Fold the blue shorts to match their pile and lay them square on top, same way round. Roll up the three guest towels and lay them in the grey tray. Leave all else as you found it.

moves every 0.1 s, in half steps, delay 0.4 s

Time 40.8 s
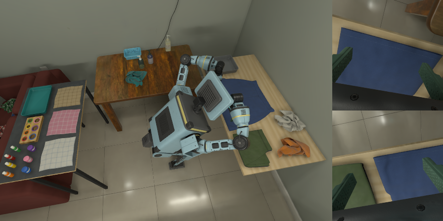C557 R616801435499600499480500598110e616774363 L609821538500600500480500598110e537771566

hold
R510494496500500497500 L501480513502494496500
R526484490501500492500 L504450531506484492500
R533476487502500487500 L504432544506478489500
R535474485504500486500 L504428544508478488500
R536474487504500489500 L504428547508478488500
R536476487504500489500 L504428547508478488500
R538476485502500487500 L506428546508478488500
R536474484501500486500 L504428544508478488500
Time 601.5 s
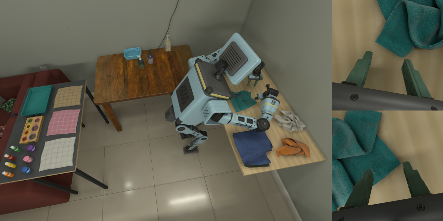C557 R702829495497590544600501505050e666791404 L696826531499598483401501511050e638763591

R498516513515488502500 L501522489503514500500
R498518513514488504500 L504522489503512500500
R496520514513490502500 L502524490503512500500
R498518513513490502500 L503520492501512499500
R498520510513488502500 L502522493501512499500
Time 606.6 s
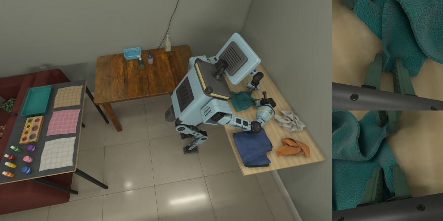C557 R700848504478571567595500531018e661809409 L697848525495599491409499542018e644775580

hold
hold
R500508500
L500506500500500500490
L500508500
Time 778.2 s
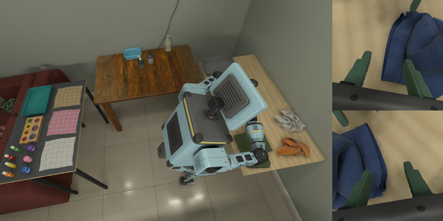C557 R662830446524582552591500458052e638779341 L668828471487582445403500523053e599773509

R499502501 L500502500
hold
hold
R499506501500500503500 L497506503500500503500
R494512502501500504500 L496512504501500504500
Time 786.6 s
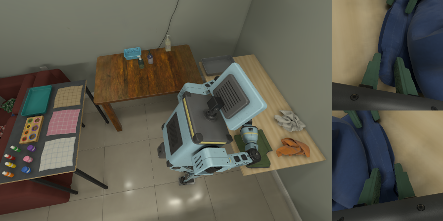C557 R656848451515581557590513458024e633791345 L663847473476581446404487523023e602781503

R501508499497500500494 L500508500500500500495
R501508499497500500494 L501506501501500499495
R501508499499500501494
hold
hold
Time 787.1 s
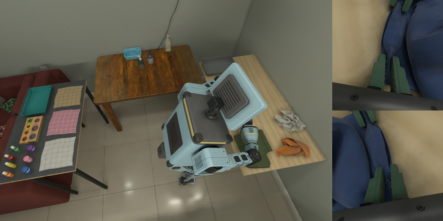C557 R656848451515581557590513458012e633791344 L663847473476581446404487523010e603781503

R501508499
L501506501
hold
hold
hold
L501506501500500500490
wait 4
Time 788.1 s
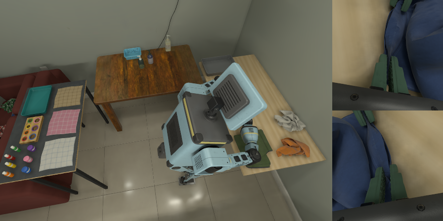C557 R656847451515581557590513458010e633790345 L663847473477581447404487523005e602781503

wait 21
R502500496 L504498502
R505492493497498500500 L507492502
R506484492499496499500 L507484502
R503478492499496499500 L507480502
R502476490500496500500 L507478502
R503476492499494501500 L507478502500498500500
R503476492 L505476503
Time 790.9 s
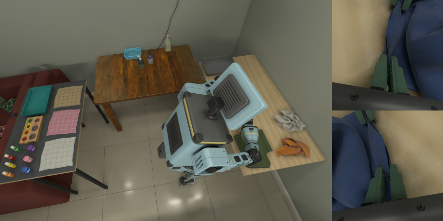C557 R657846450514581556590512459010e634789344 L664846473476581446404487523005e603780503

R503474492500496500500 L504474504
R505472490500494500500 L503472503501498499500
R505470490497492500500 L501470501503496500500
R505468490499494501500 L501470501501496501500
R506468492499494501500 L501468501500496500500
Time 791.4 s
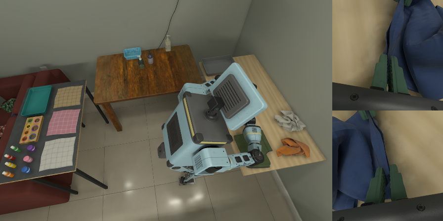C557 R658840448512582556592512462010e635786342 L666840473477581446403488523005e603778503

R506468492500492500500 L501466501500494500500
R506466492500492500500 L501466501500494500500
R508466491499492501500 L501466501500494500500
R509464492499492501500 L501464501
R508464491500492500500 L503464500503494500500
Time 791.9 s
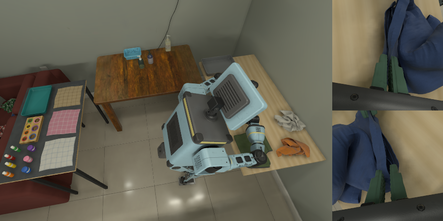C557 R659832447509582557594512468010e637782340 L666832472478581446403488520005e602774506

R508464491499492499500 L501464499501494501500
R506464492497492500500 L501462499500494500500
R506464492499492501500 L500462500
R506464492500492500500 L500464500500496500500
R505464490500494500500 L501464499500494500500
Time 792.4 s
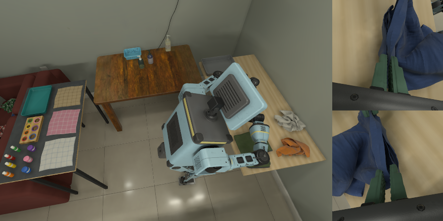C557 R661822445505581558596512476010e639778338 L666822472481581445402488515005e600771509

R505464490499494501500 L501464499501494501500
R506464492499492501500 L500464500501496501500
R506466492500492500500 L499464501500496500500
R503466492500494500500 L499466501501494499500
R503466492497494500500 L497468500
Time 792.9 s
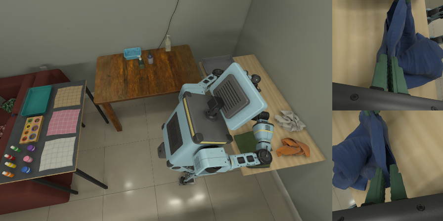C557 R662813444501581558598512483010e640773338 L667813470484581444401488511005e599767511

R505468490497494500500 L499468499500496500500
R505470490500494500500 L500468500500496500500e498480504
R503470492500494500500 L499470501501496501500
R503472492499494501500 L497472500501496501500
R503472492 L496474501500496500500
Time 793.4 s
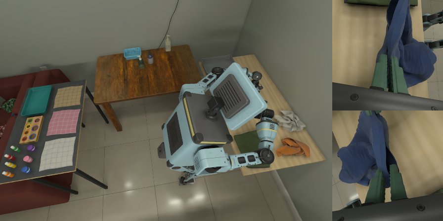C557 R663803443497582558599512489010e641768338 L666803469486582444401488507005e598763512

R502474493500496500500 L497474503500496500500
R502476493499494499500 L499474501
R503478492 L499476501500496500500
R503480492499496501500 L499480501
L500488503
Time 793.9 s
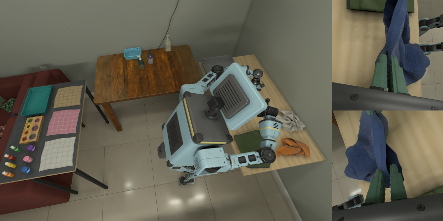C557 R664796441493582557599512494010e642764338 L666796468488581443401488504005e597760513

R502496496
hold
hold
hold
hold
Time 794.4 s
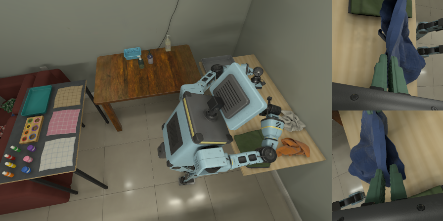C557 R664791441491582557599512498010e642762338 L665790467489581442401488502005e597758514

R501498499503500500500 L501496504503498500500
R501496499507500499500 L501492504
R501496499509500498500 L500488503501498499500
R503498500510498499500 L501486501501496499500
R503498500511498501500 L501486501
R501498501513500499500 L501486501500496500500
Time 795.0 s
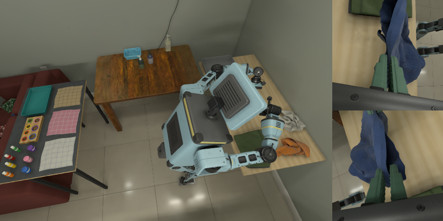C557 R664790441491581558599512498010e642762338 L665790467489581443401488502005e597758514

R503496503513500499500 L500484500499496499500
R503496503513498499500 L500484500500496497500
R501496504514498498500 L500484500
R501498504516498500500 L500482500500496500500
R501496504516498500500 L501482499500496500500
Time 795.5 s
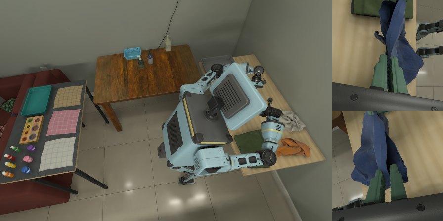C557 R665790441491575566599511500010e642766335 L665787467491582443401488499005e596756514

R501496504516498500500 L501482499500496497500
R501498504514498498500 L500482500
R502498506514500498500 L500482500500498497500
R502498506516500500500 L500484500499498499500
R501498504516498500500 L500484500499496499500
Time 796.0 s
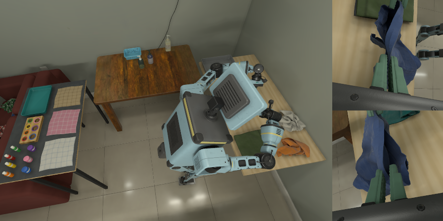C557 R665789442491565575599511503009e641771332 L665783467494582443401489496005e595755515

R501498504514498498500 L500486500
R501498504513498499500 L500486500501498499500
R500500503511498501500 L500488500501498499500
R500498503510500499500 L500488500499498499500
R501498501510500499500 L500488500499498499500
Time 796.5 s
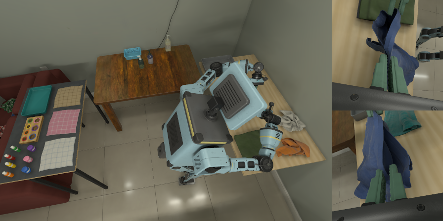C557 R666788444490554584599509506009e640777329 L665778467497582443401491493005e595753515

R501500501507498499500 L500490500
R501502501504500499500 L500494500
hold
R499500499500500500500
hold
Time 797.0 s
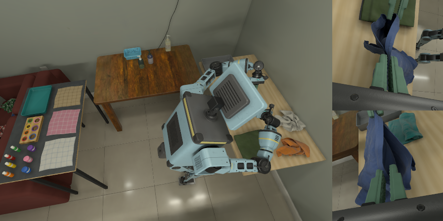C557 R666787445490544589599507508009e639782328 L665775467499582443401493492005e594752516

R501500499
hold
hold
hold
hold
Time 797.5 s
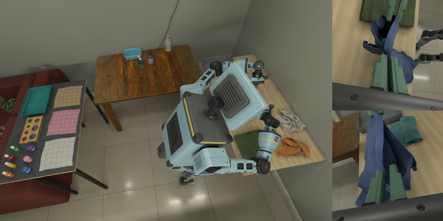C557 R666787445490542590599507508009e638783328 L665775467499582443401493491005e594752516

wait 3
R499500499500500500510
R499500499500500500508
R500500500
hold
R500500500500500500527
hold
hold
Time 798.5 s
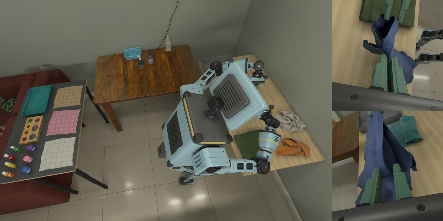C557 R666787445490542590599507508017e638783328 L665775467499582443401493491005e594752516

hold
R499498499500500500522
R500494494
R502490490500500500525
R502486485
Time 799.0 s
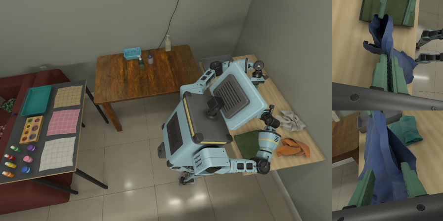C557 R666787445490542590599507508044e638783328 L665774467499582443401493491005e594752516

R503484482500500500517
R501482480
R501482480500498500503
R501484480
R502488485500500500500
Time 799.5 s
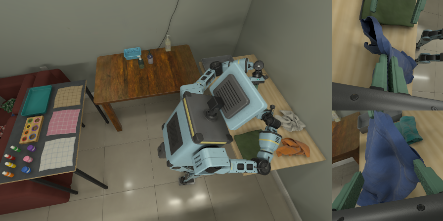C557 R666785443490543590599507508082e639782326 L665774467499582443401493491005e594752516

R502492487
R501496492
hold
hold
hold
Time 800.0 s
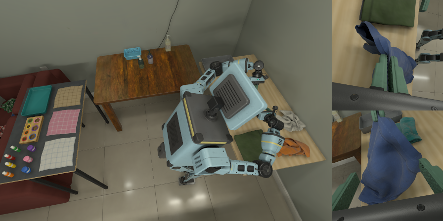C557 R667781438490543590599507508099e639780322 L665775467499582443401493491005e594752516

hold
hold
hold
hold
hold
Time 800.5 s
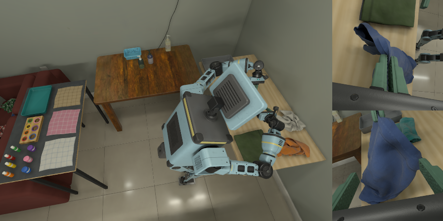C557 R667781437490543590599507508099e639780321 L665775467499582443401493491005e594752516

hold
hold
hold
hold
hold
hold
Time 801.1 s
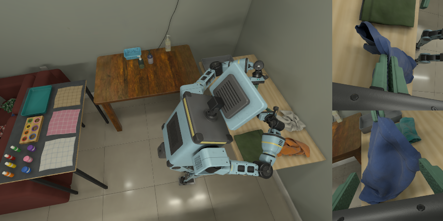C557 R667781437490542590599507508099e639780322 L665774467499582443401493491005e594752516

hold
R500494497 L500492500501502499500
R501490492 L499484499501504499500
R501486489 L499478496501506499500
R501486489 L496478496501506499500
R501484489500498497500 L496476496501506499500
R501482489 L497476497501506499500
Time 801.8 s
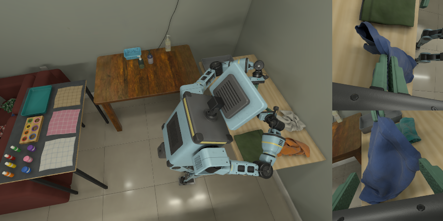C557 R667780436490542590599507508099e639780321 L665773467499583444401493492005e594751516

R501482489 L497474497501508499500
R499482487 L498472494501508499500
R501480486501498499500 L498470494501508499500e503478492
R501478486 L496470496501510499500
R501478486 L495470494501510499500
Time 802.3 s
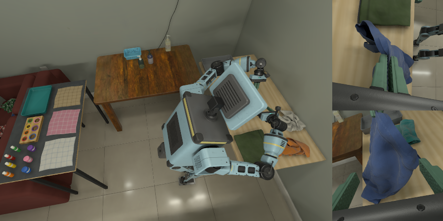C557 R667775433489543590599506509099e640778319 L665767466496583445400495498005e596749514

R502480485499500499500 L496470493501510499500
R501478483500498497500 L496468496501510499500
R500478484 L496466496503510497500
R500478484 L496466496503510497500
R500476484 L495466494501510499500
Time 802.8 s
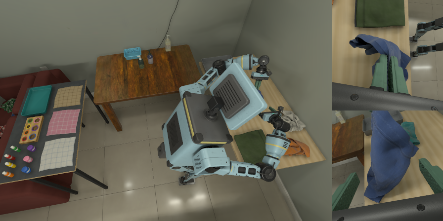C557 R668770429489542590599505510099e640776317 L664759464493584447400496507005e599744511

R502476485500498497500 L496468493501510499500
R501478486 L498468494503510497500e504472486
R501478486 L496468496503510497500e502466487
R500478484e500492494 L495468494501510499500e499464487
R501476483500498497500e501484489 L495468494501510499500e498462486
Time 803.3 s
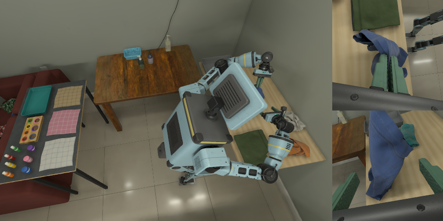C557 R668763425489542590599503511099e640773314 L662750463489586449401497517005e601739507

R501482486 L496472496501510499500e500470484
R502480487 L496470496501508499500e500472484
R499482487 L497472497501508499500e503470482
R501482486 L498472494501508499500e504476480
R502480487500498497500 L496472496501508499500e501480483
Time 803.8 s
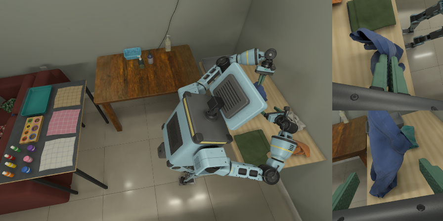C557 R668758421488542590599501512099e641770312 L661742461486587452403499526005e602730503

R501484489 L497476497501508499500e498476483
R499486490 L497478497501506499500e497474484
R499488490 L497480497501506499500e497476484
R501488492 L497482497501506499500e497476484
R500492494 L499488499e496484490
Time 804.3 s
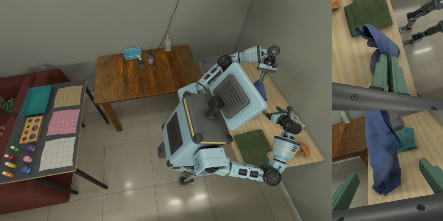C557 R669752417488542590599500513099e641767310 L661735460484588455406500533005e602723498

hold
hold
hold
hold
hold
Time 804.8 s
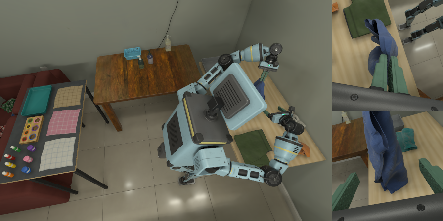C557 R669750415488542590599500513099e641765309 L660731459483588457407500537005e602717495

hold
hold
hold
hold
hold
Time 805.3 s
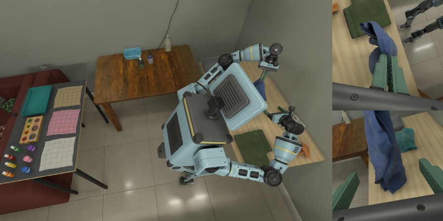C557 R669750415488542590599500513099e641765309 L660731460483588457407500537005e602717495

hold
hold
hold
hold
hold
